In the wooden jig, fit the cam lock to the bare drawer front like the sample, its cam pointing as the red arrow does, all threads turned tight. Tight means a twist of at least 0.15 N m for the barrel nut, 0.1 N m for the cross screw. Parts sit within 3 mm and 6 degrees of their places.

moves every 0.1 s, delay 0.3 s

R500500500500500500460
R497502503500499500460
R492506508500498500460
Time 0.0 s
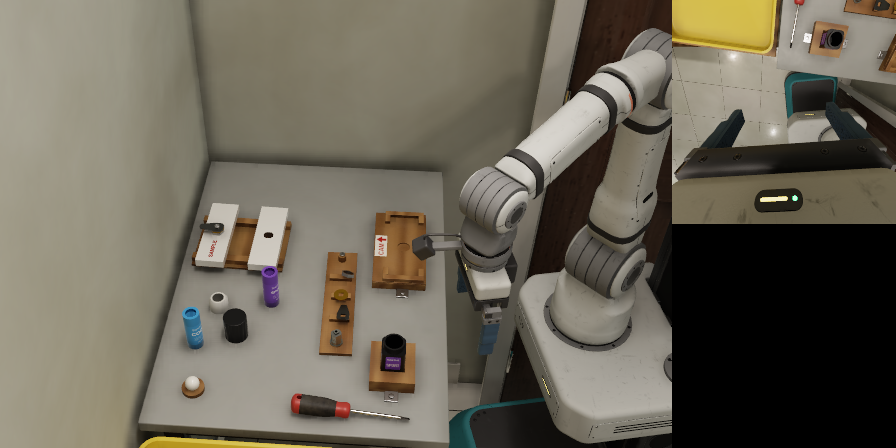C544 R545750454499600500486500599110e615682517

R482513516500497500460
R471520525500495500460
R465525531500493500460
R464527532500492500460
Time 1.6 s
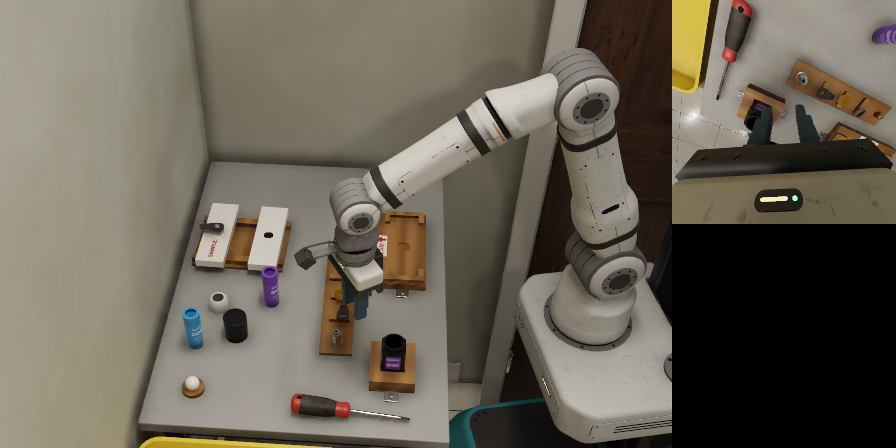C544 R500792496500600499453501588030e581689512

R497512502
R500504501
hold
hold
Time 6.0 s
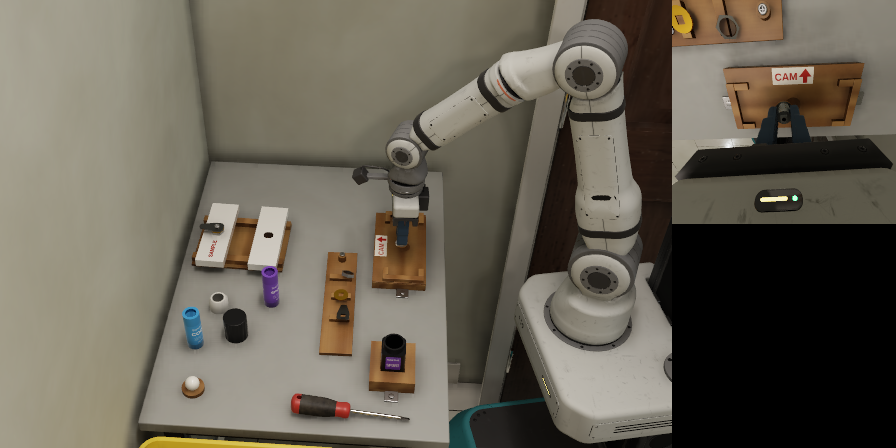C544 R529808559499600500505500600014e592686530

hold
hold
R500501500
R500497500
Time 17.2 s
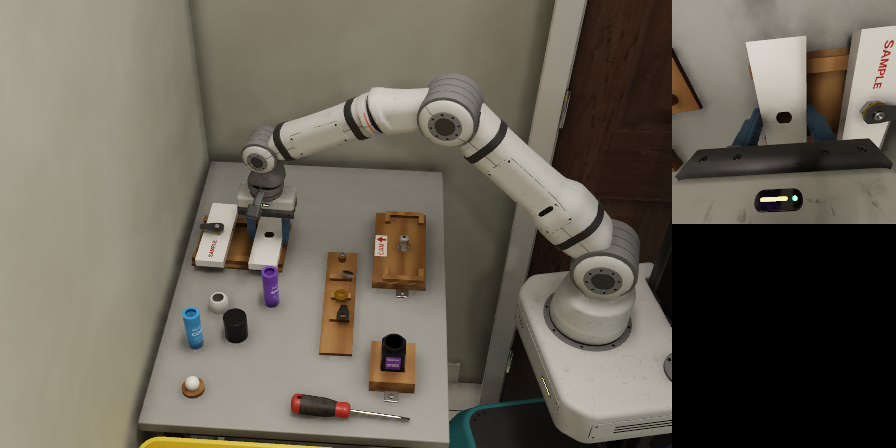C544 R462815566499600502401499511055e544717540

R547477496
R554486496
R556493496
R557497496500499500500
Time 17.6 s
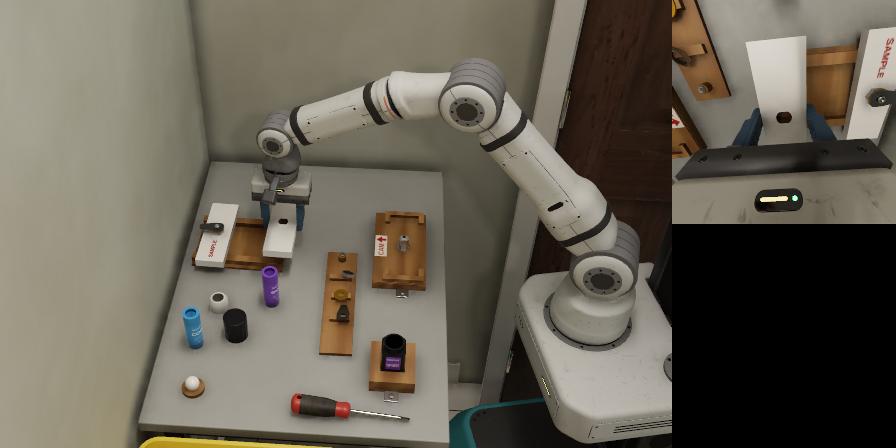C544 R475804565498600502401498511055e556705538

R557499496
R557499496
R557500496500499499500
R557501496
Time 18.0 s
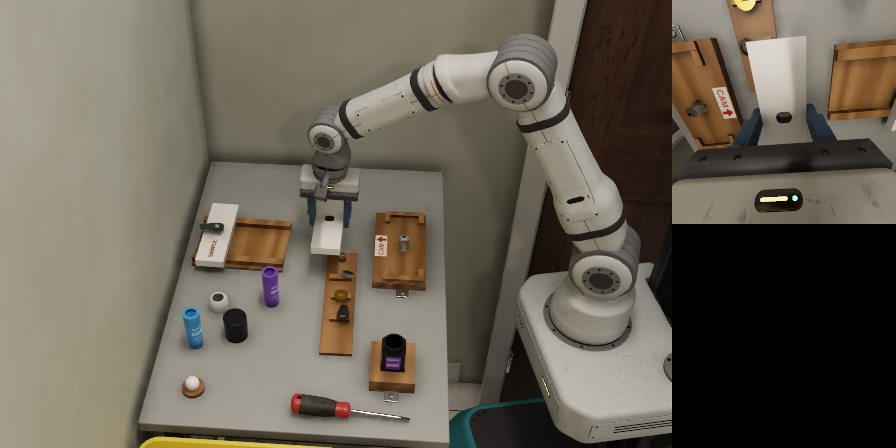C544 R498802563498600502401497510055e574693534

R554504496
R543510497
R529514498
R514513499
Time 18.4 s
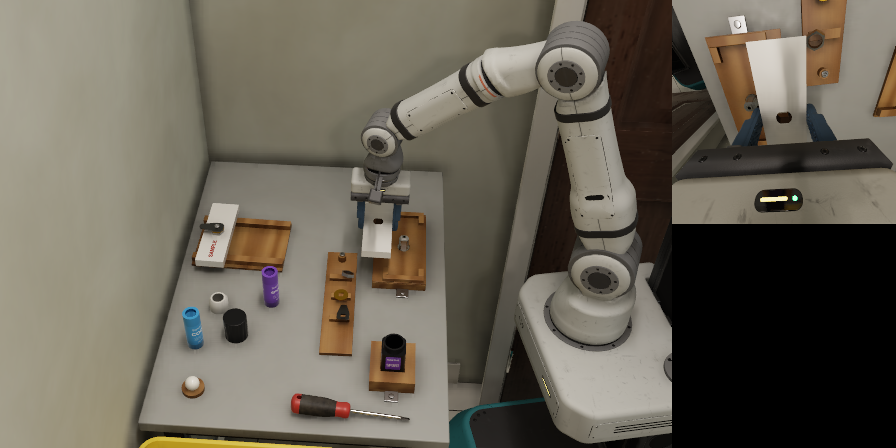C544 R522803561498600502400498509055e590686530

R505509500
R501505500
hold
R499501500
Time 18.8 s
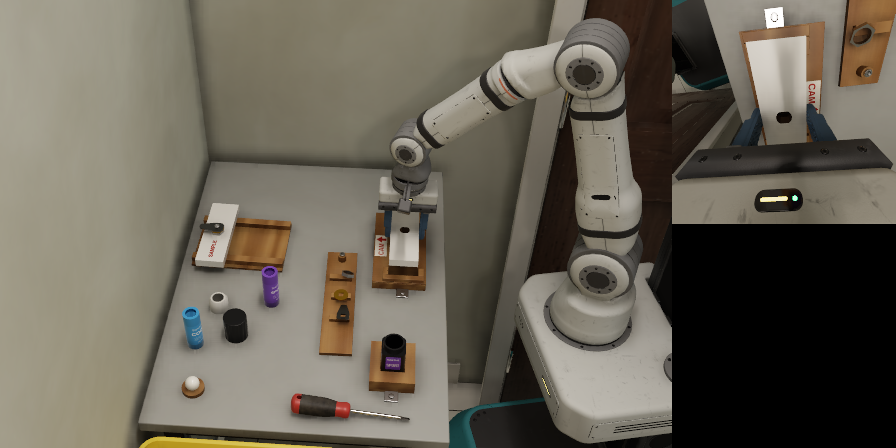C544 R530808560499600502400498509055e593686529

hold
hold
hold
hold
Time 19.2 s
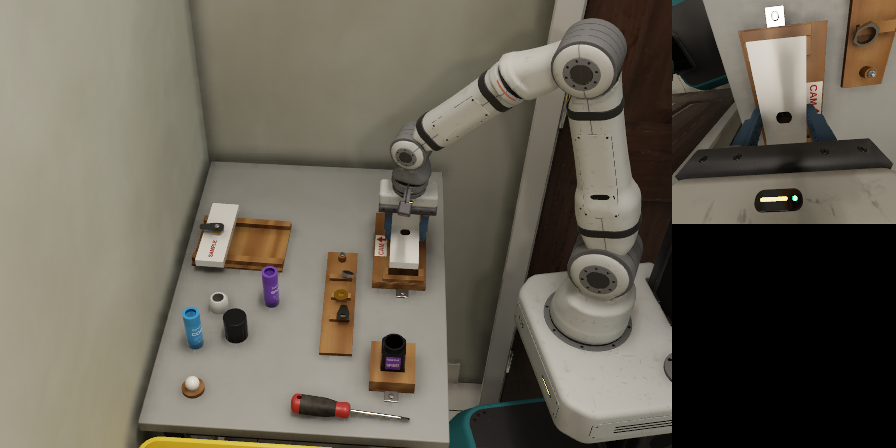C544 R530809560499600502400498509055e592686530

R500500500499499500500
R500501500
R500503500
hold
R500502500
hold
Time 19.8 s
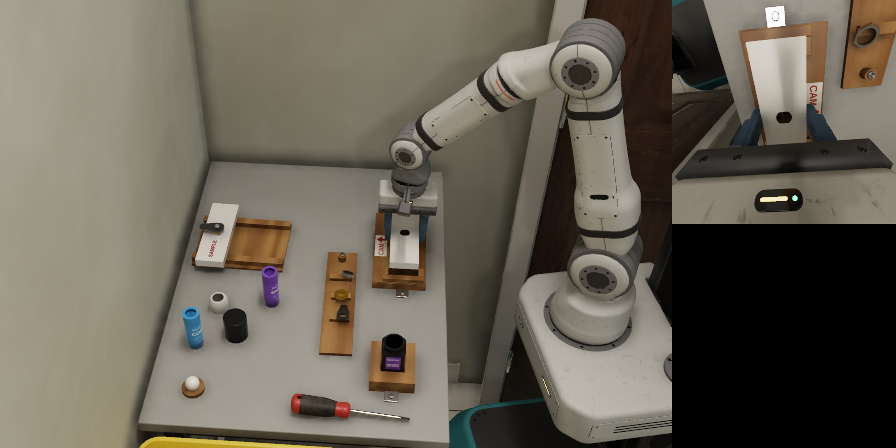C544 R530809560499600501400498508055e591686530

hold
hold
R500502500
R500506500
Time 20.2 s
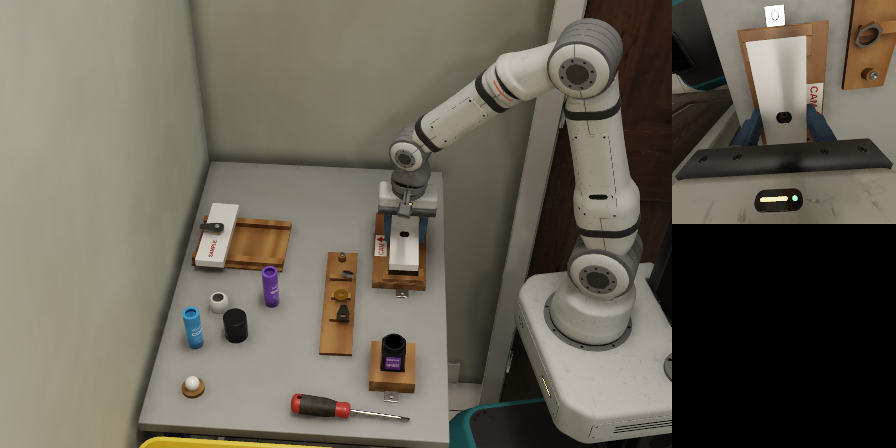C544 R530810560499600501400498508055e591686530

R500508500
R500509500
R500508500
R500506500
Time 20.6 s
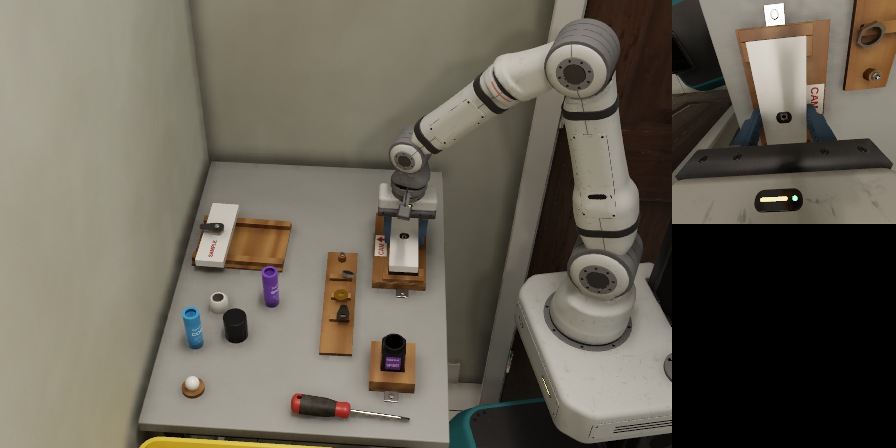C544 R530812560499600501400498508055e589687531

R500503500
R500502500
hold
hold
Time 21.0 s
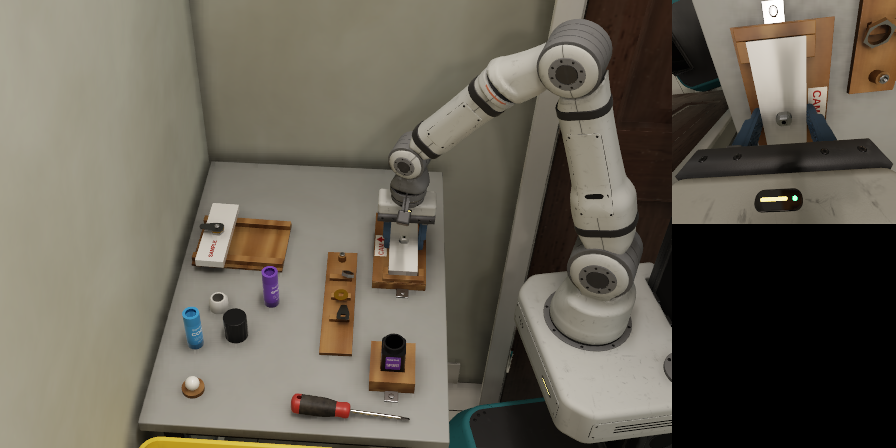C544 R530815560499600501400498508055e587688532

R500501500500500500510
hold
hold
hold
hold
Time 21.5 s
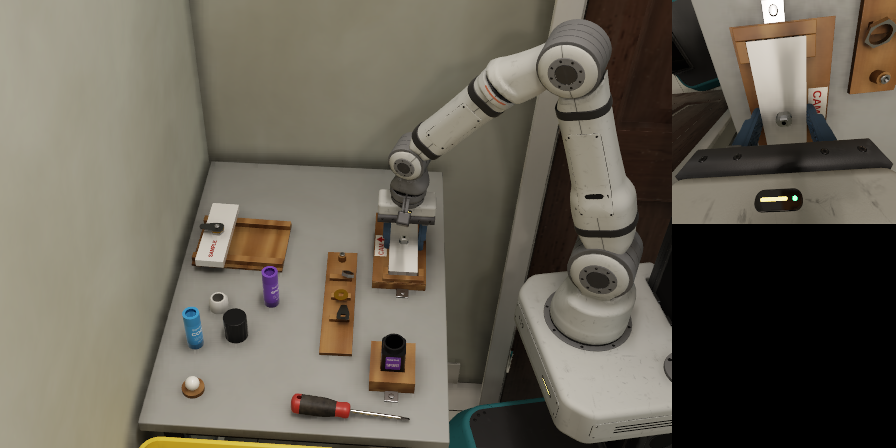C544 R530815560499600502400499508058e587688532

hold
R500485500
R499472499499500501500
R494470495496501502500
R487477491492501503500
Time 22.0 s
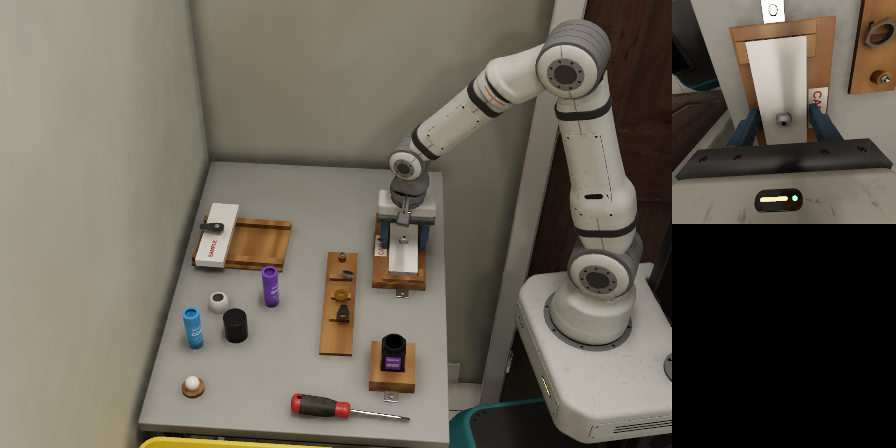C544 R530815560499600502400499508065e589687531

R478485486488501505500
R472489481486501507464
R467495478486501507500
R465500478486501507500
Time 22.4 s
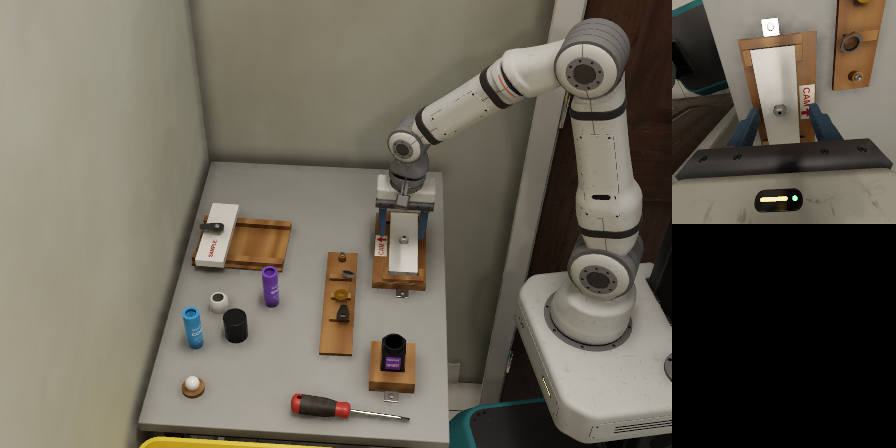C544 R526804558495600494401496509065e593686530

R466505479486501507500
R469509480486501507500
R473513482487501506500
R478515486489501506500
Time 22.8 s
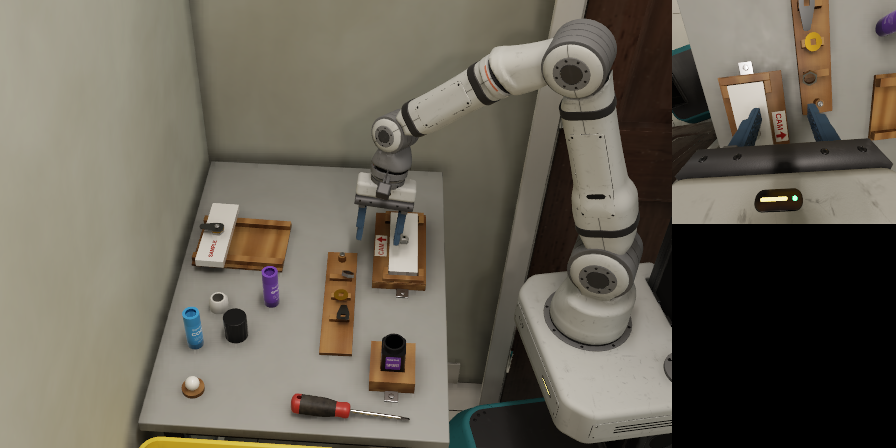C544 R512803549485596475401488512052e585688533

R487514491492500505500
R495510496495500503500
R499505499
R500502500
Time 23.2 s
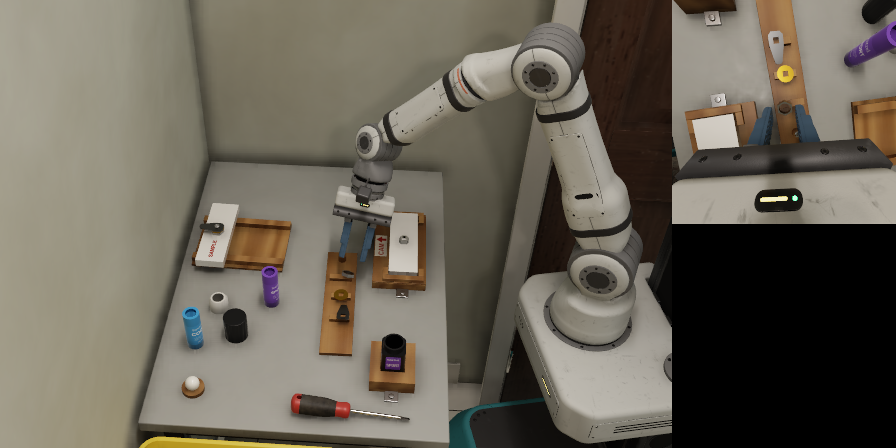C544 R502808542477588459403482516029e576693537

hold
hold
R501504501499500500500
R501508501498500500500
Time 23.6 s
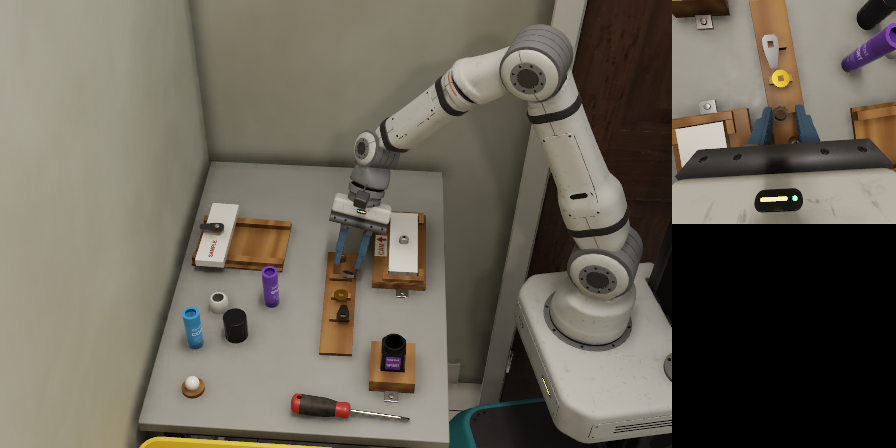C544 R501810542476587456403481516029e575693538

R501512502
R501513501499499500500
R501511501
R500508500
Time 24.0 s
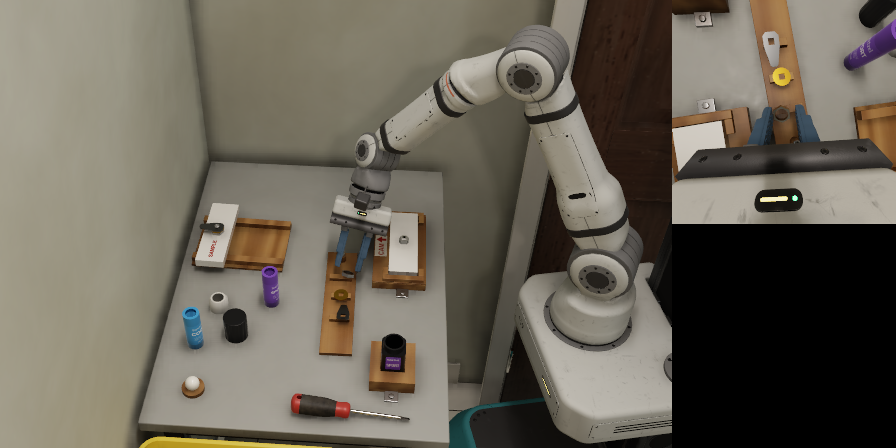C544 R501813542476586455403481517029e573695540

R500505500
hold
hold
R500500500500500500470
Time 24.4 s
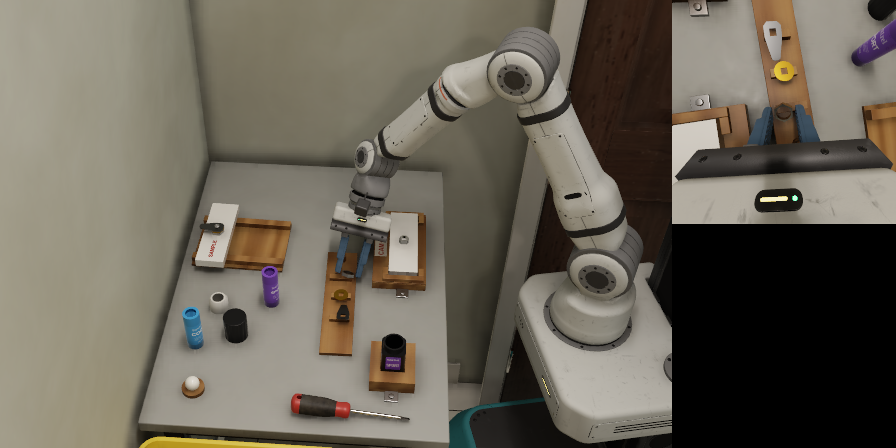C544 R501817542476586454403481516029e571696541

hold
hold
hold
hold
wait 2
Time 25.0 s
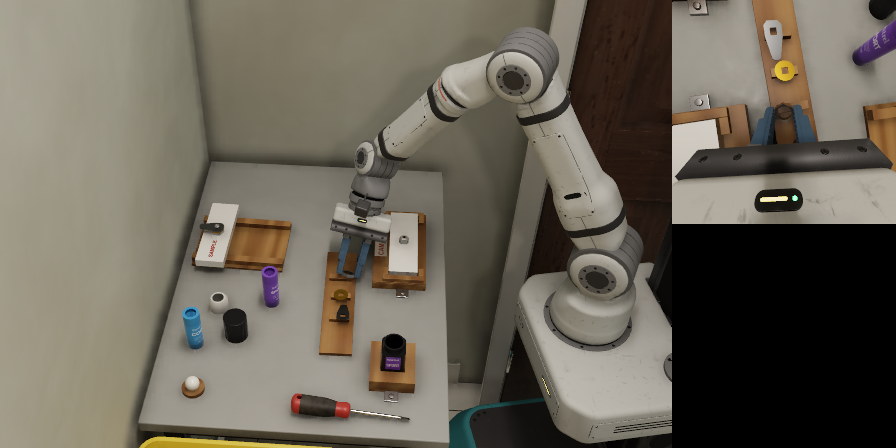C544 R501817542476586454403481516023e570696541

hold
R500494500
R501488500
R504482503504500498500
R509478506508500496500
R517477511511500494500
R525478516513500493500
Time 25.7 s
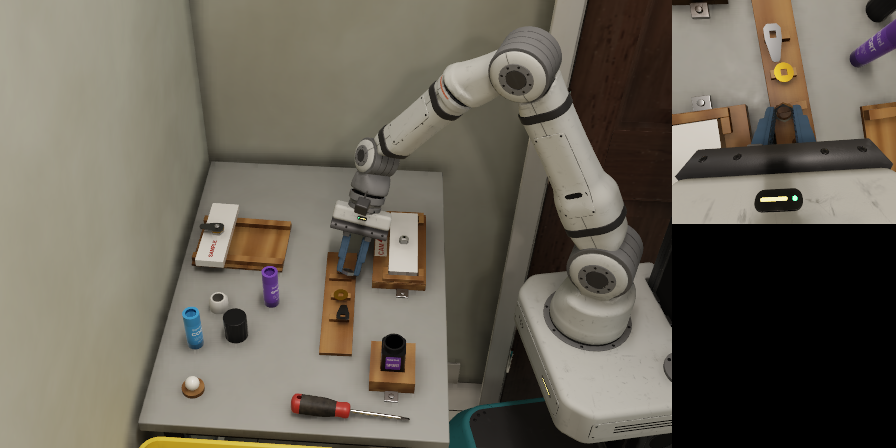C544 R502814542476586455403482516023e574694540

R530483520514500493500
R533488521515500493500
R535495522515501493500
R535500522514501492500
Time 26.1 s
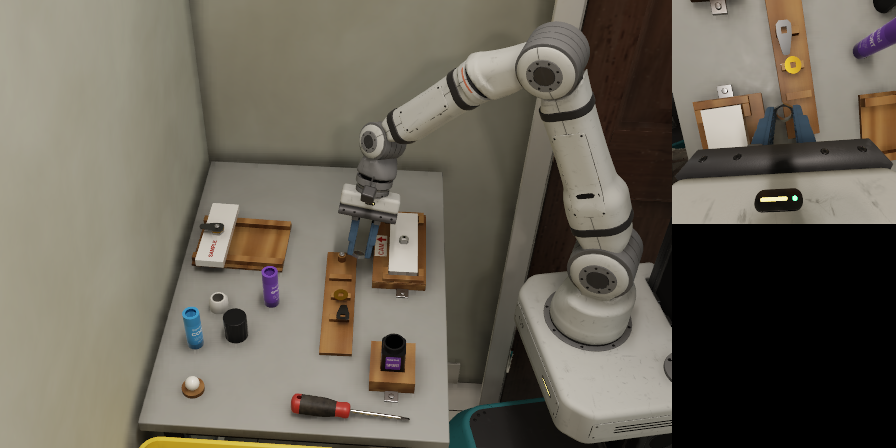C544 R510805548484594470402487513023e585689533

R532507520513500493500
R526512517512500494500
R516513511509500495500
R507510505505500497500
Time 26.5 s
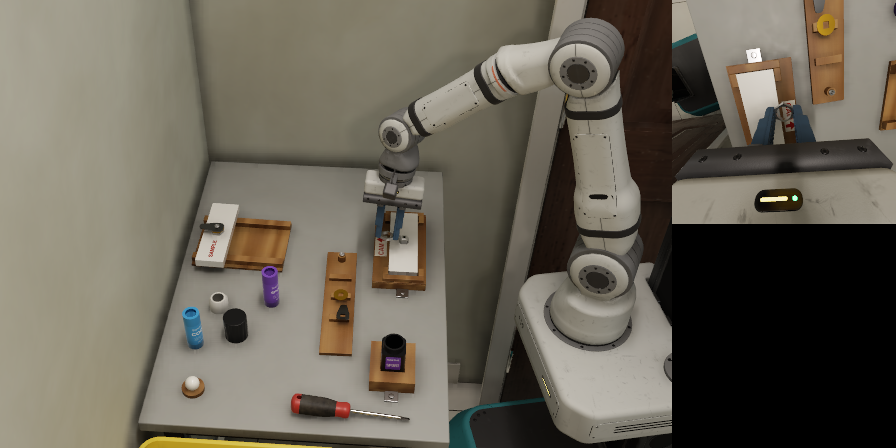C544 R524803556493599489401495513023e593686530

R502506502
R501502500501500500500
hold
hold
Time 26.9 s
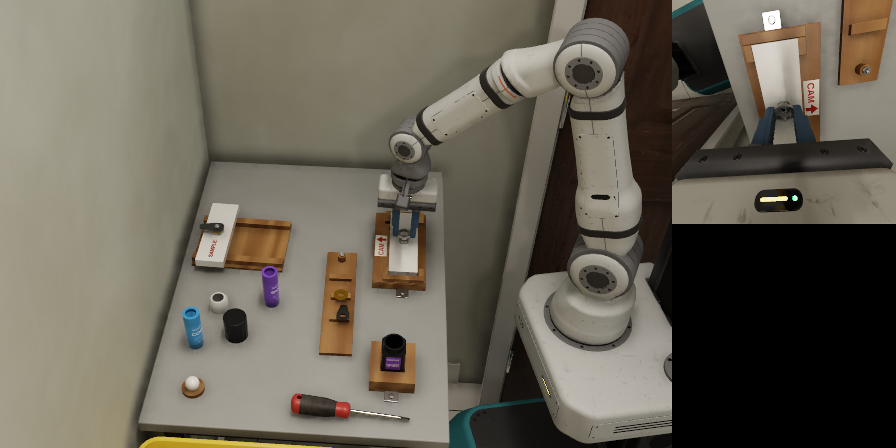C544 R530807560499600500401499512023e593686530

hold
R500501501
R500503500
R500505500
R500505500
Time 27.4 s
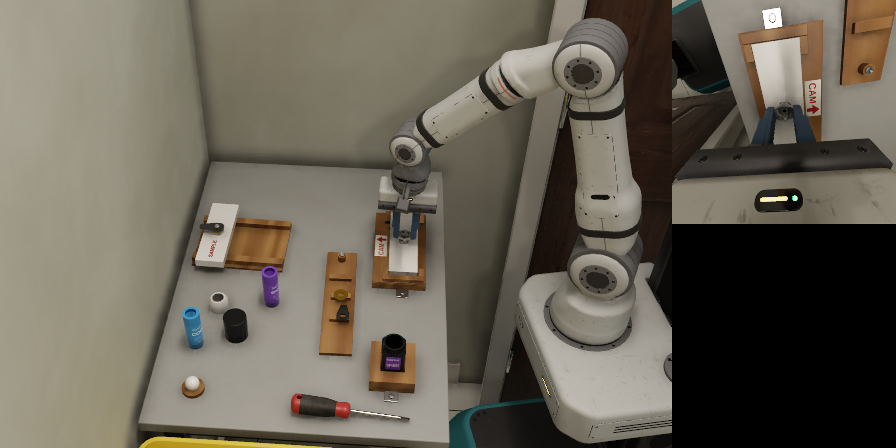C544 R530808560499600501401499512023e593686530

R500504500
R500502500
R500501500
hold
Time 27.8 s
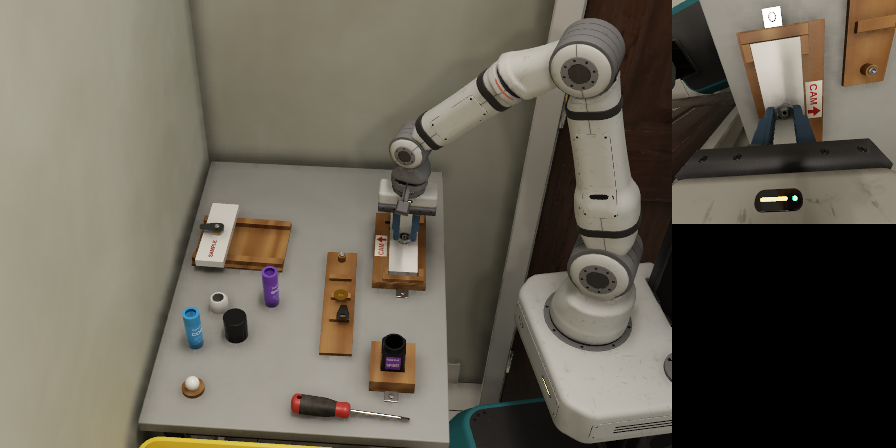C544 R530810560499600500401499512023e591686530

hold
hold
R500501500500522500500
R500501500500544500500
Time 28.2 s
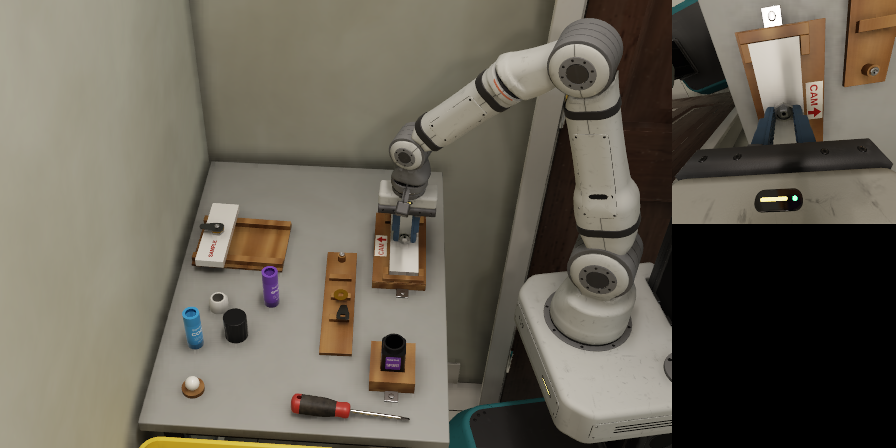C544 R530810560499600500401499512023e591686531

R500501500500554500500
R500501500500555500500
R500501500500555500500
R500501500500555500500
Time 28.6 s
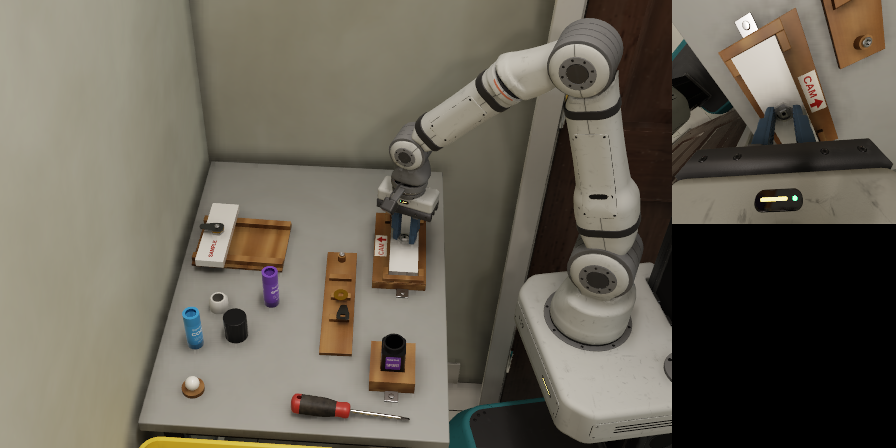C544 R530810560499600501419499558023e591686531

R500501500500555500500
R500501500499555500500
R500501500499555500500
R500501500500556500500
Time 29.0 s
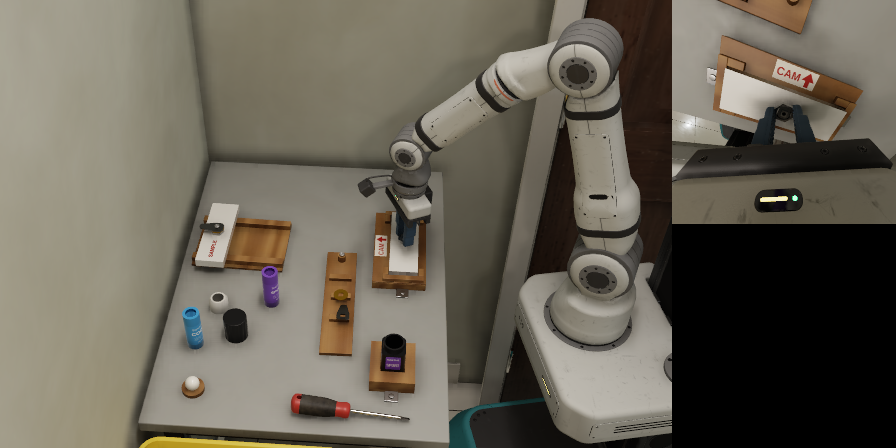C544 R530810560499600501484499599023e591686530

R500501500500556499500
R500501500500555500500
R500501500499555500500
R500501500499555500500
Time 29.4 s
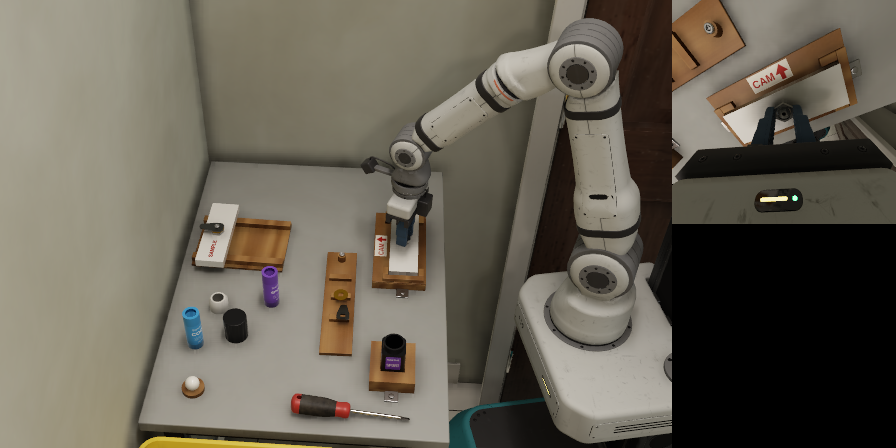C544 R530810560499600501560500580023e591686530

R500501500499555500500
R500501500500555500500
R500501500500555500500
R500501500499554500500
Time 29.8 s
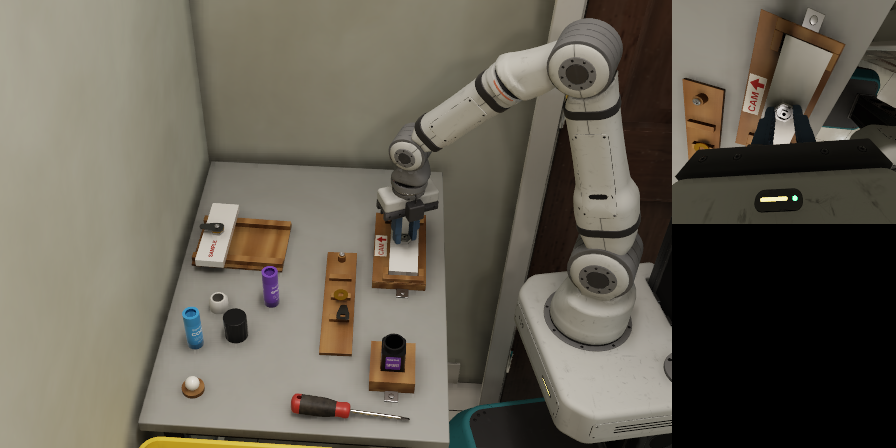C544 R530810560499600501599501514023e591686531

R500501500499554500500
R500501500500555500500
R500501500500555500500
R500501500500555500500
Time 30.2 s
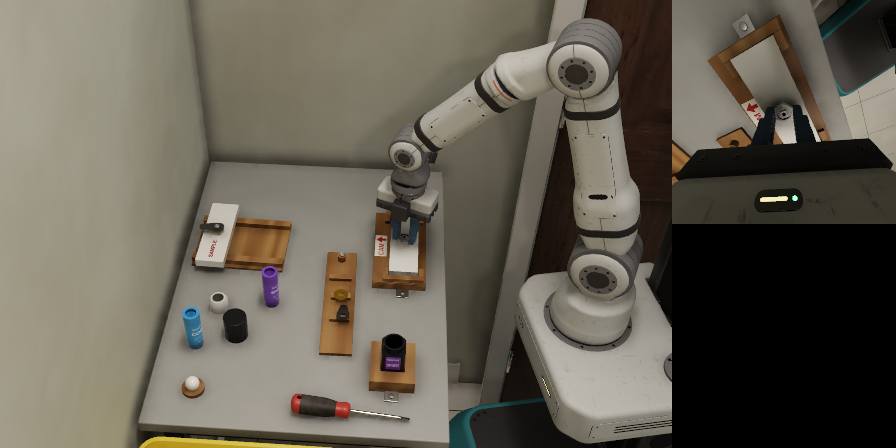C544 R530810560499600501580501439023e591686531

R500501500499555501500
R500500500499551501500
R500500500500533500500
R500500500500513500500
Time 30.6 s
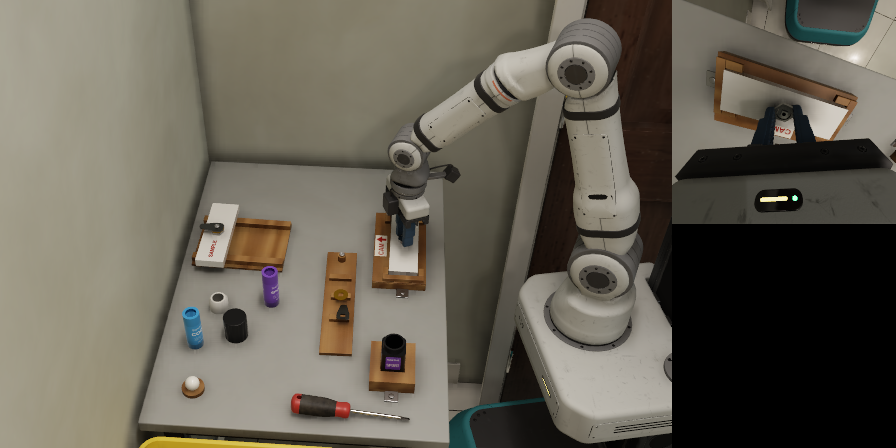C544 R530810560499600501512501401023e591686531

hold
hold
R500500500500500500510
R500500500500500500509
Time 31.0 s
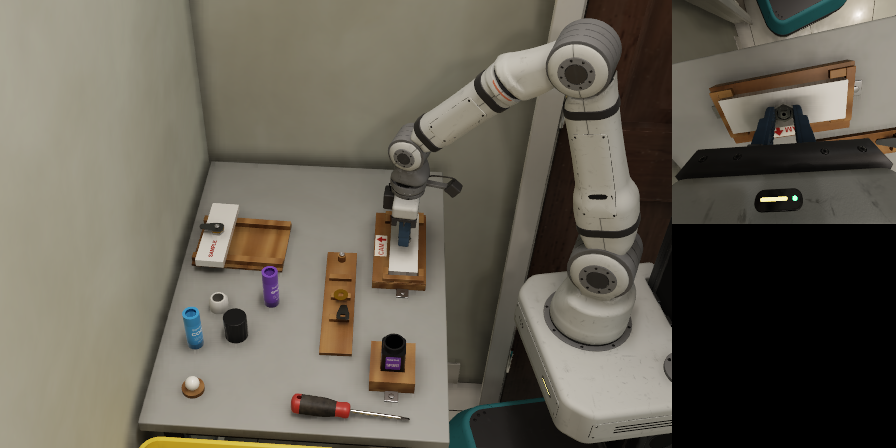C544 R530810560499600501483501402023e591686531

hold
hold
R500500500500496500500
R500500500500477500500
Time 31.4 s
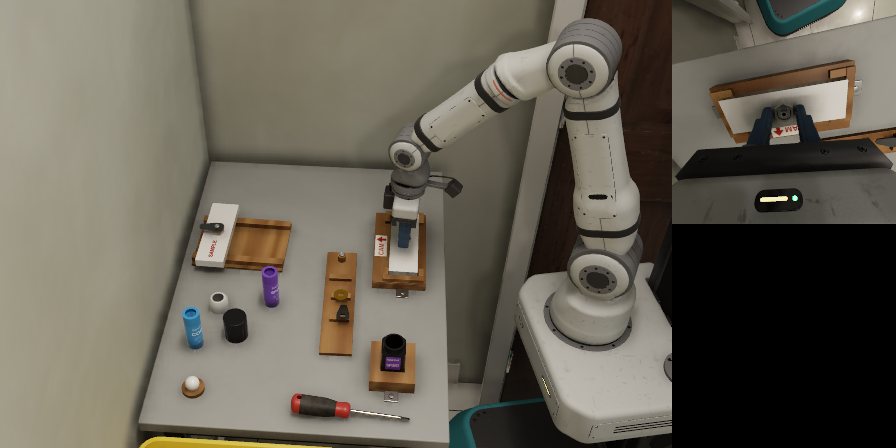C544 R530810560499600501483501402032e591686531

R500500500500457500500
R501500500500447500500
R501500500500445500500
R500500500500445500500
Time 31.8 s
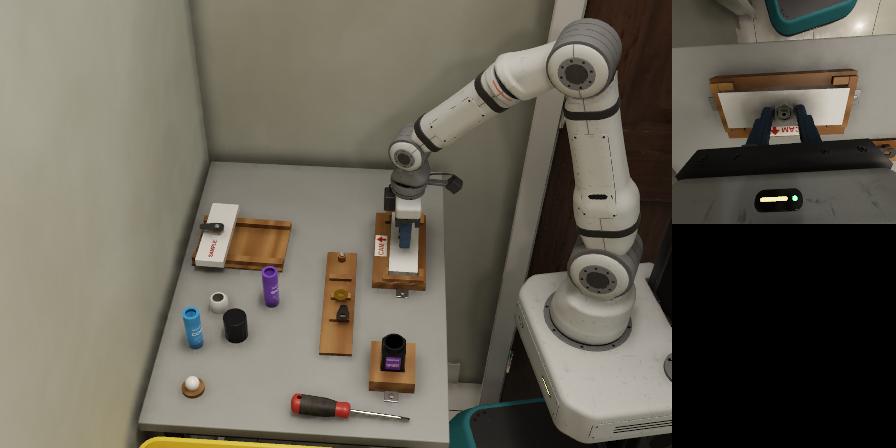C544 R530810560499600501514501401032e591686531

R500500500500445500500
R500500500500444500500
R500500500501444500500
R500500500501444500500
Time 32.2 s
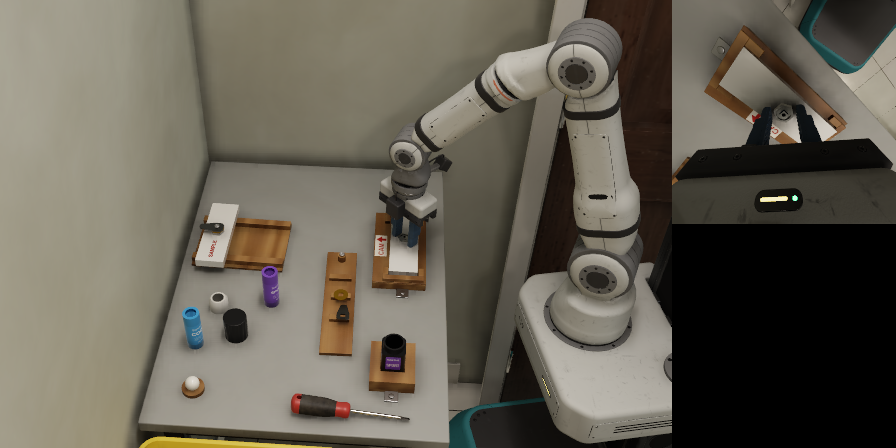C544 R530811560499600501581501441032e591686531

R500500500500445500500
R500499500500445500500
R500499500500444500500
R500500500500444500500
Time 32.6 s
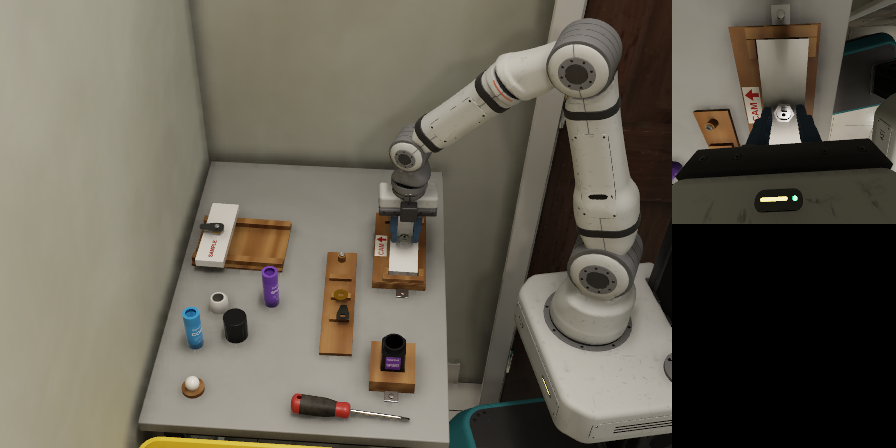C544 R530811560499600501598501518032e591686531

R500500500500445500500
R500500500501445500500
R500500500501444500500
R500500500501444500500
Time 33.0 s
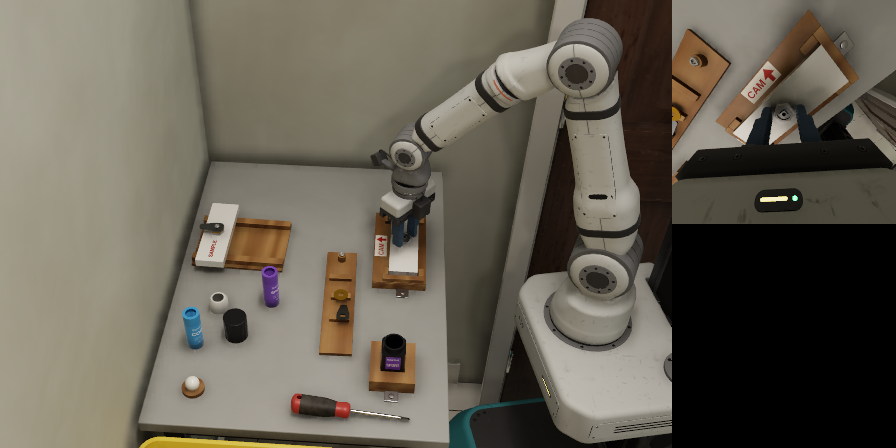C544 R530811560499600500556501583032e591686531

R500500500500445500500
R500499500500445500500
R500500500500444500500
R500500500501444500500
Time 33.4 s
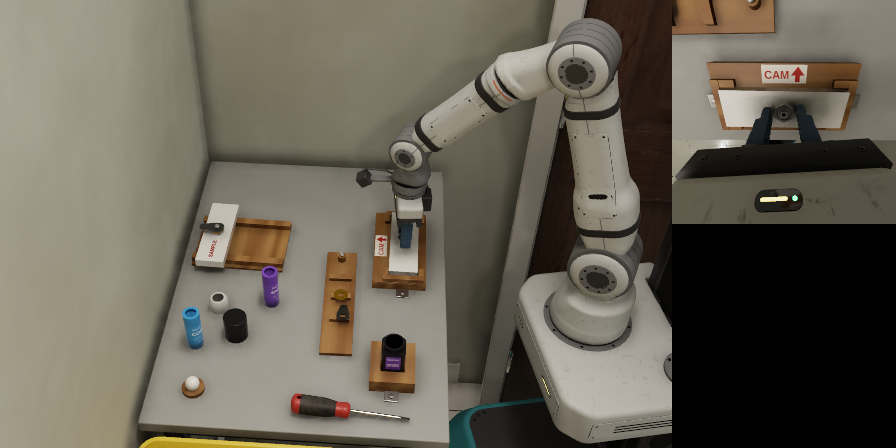C544 R530811560499600501479499598032e591686531

R500500500501445500500
R500500500500445500500
R500500500500444500500
R500500500500444500500
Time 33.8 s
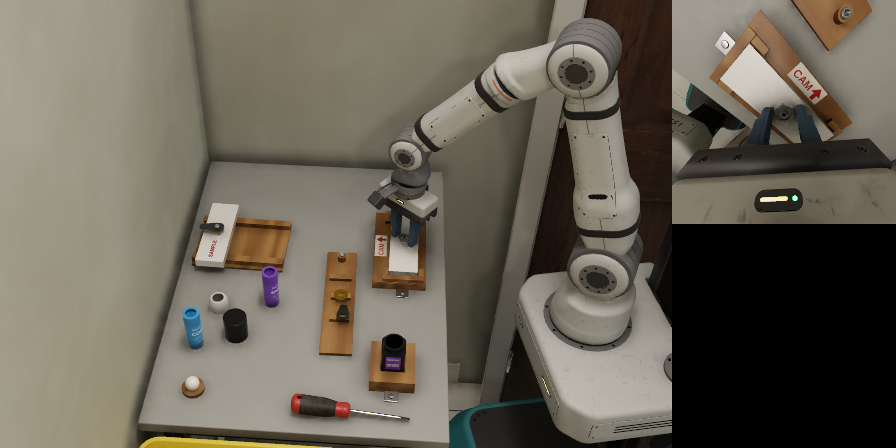C544 R530810560499600501415499552032e591686531

R501499500501448500500
R500500500500467500500
R500500500500487500500
hold
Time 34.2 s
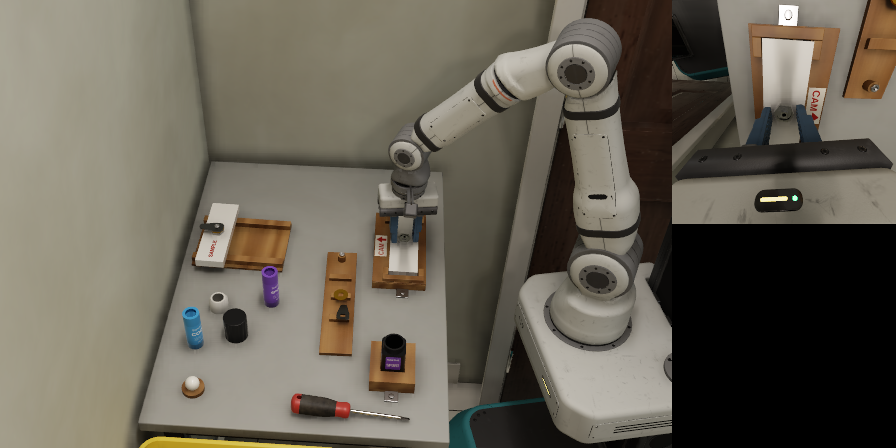C544 R530810560499600501403499476032e591686531

R500499500500500500468
hold
R500500500
hold
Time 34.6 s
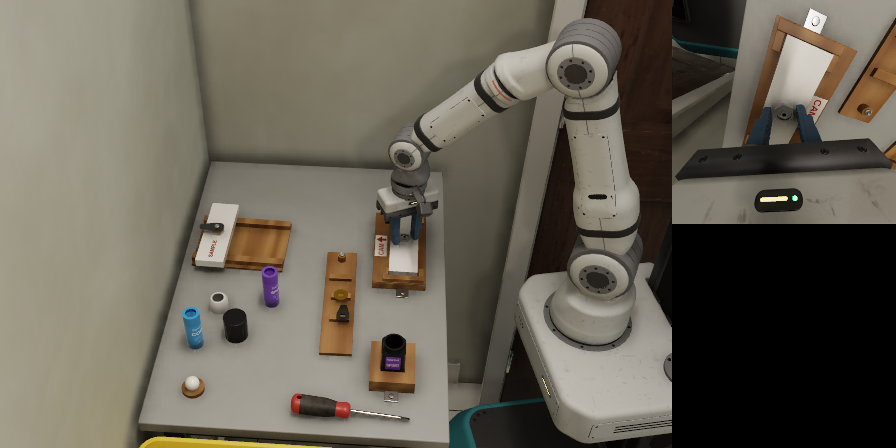C544 R530810560499600500406500465029e591686531

R500500500500504500500
R500500500500523500500
R500500500500543500500
R500500500500553500500
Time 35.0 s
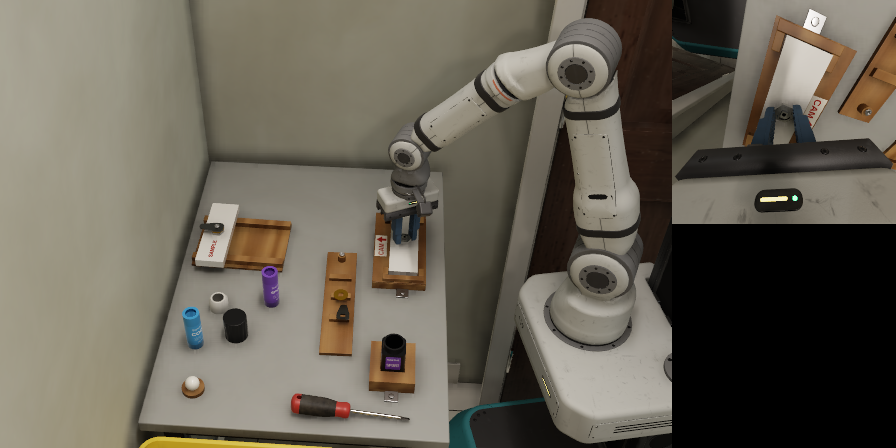C544 R530810560499600500406500467023e591686531

R500500500500555500500
R500500500500556500500
R500500500500556500500
R500500500500555500500
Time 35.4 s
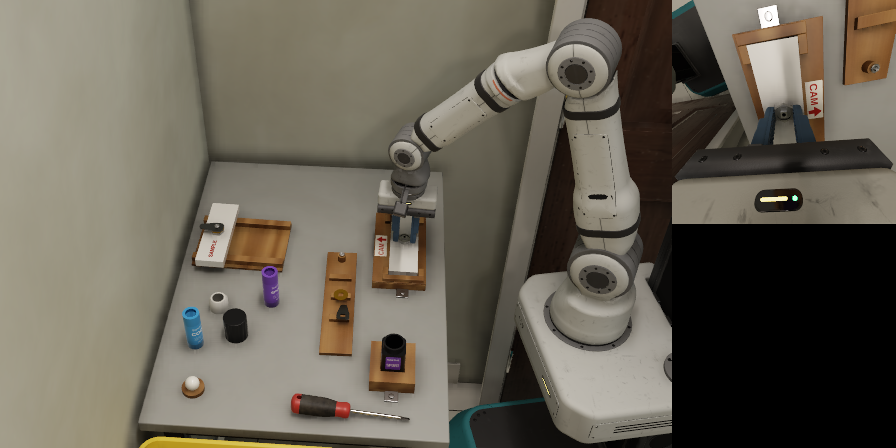C544 R530810560499600501406499535023e591686531

R501500500500555500500
R501500500500556500500
R500500500500556500500
R500500500499556500500
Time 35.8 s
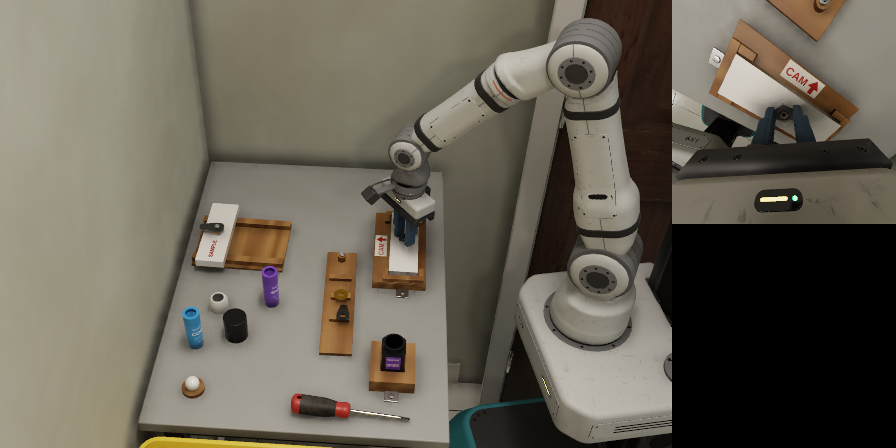C544 R530810560499600501460499592023e591686531

R500500500499555500500
R500500500500555500500
R500500500500556500500
R500500500500556500500
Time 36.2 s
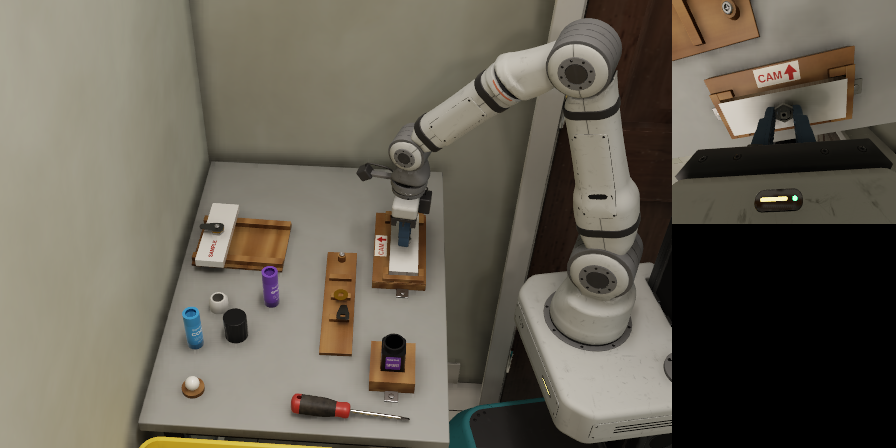C544 R530810560499600501539500592023e591686531

R500500500500556500500
R500500500500555500500
R500500500500555501500
R500500500500556501500
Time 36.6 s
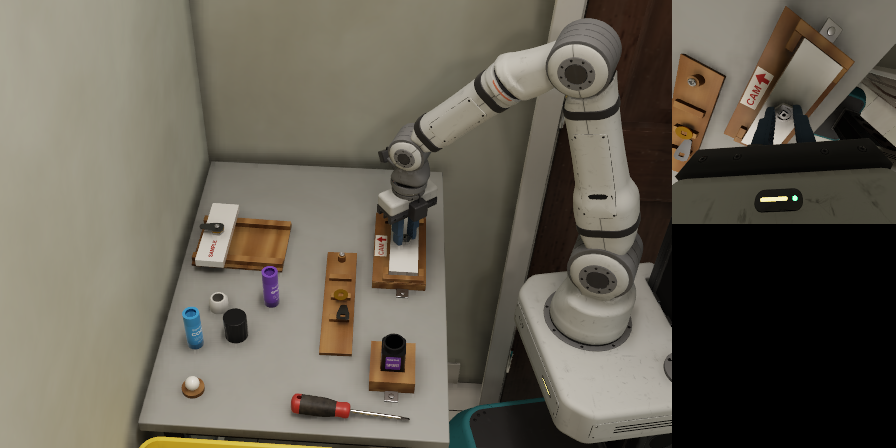C544 R530811560500600501593500536023e591686531

R500500500500556500500
R500500500500556500500
R500500500500555500500
R500500500500555501500
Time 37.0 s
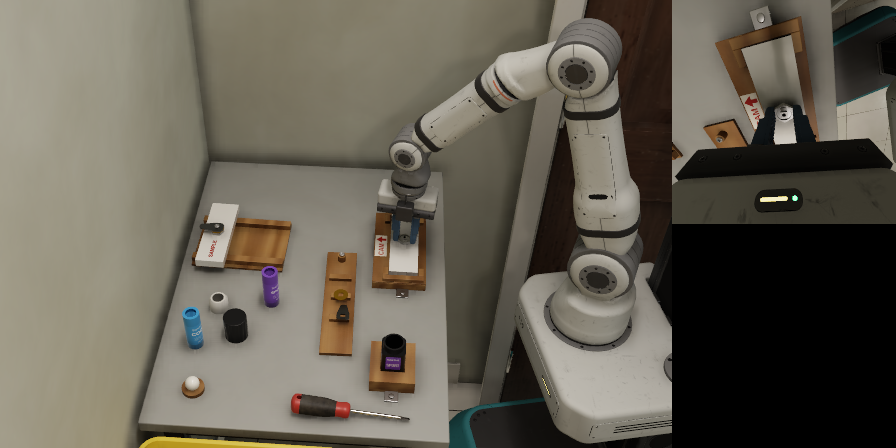C544 R530811560499600501591501458023e591686531

R500500500500556500500
R500500500500556500500
R500500500500552500500
R500500500500533500500
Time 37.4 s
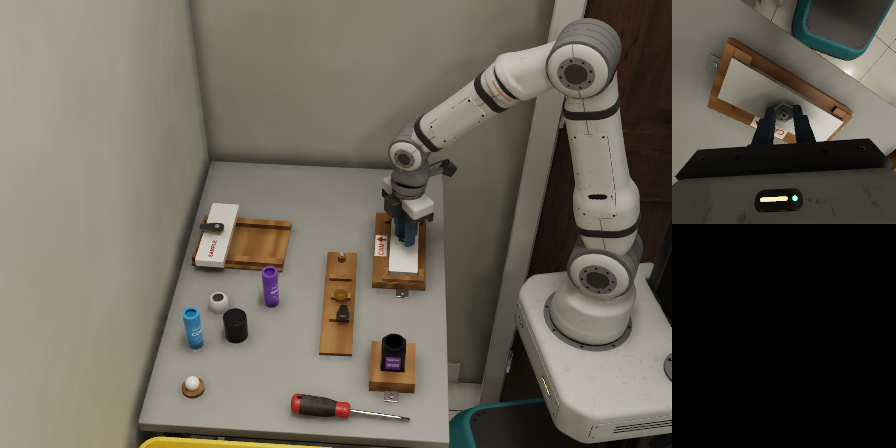C544 R530811560499600501532501405023e591686531

R500500500500513500500
hold
hold
R500500500500500500510
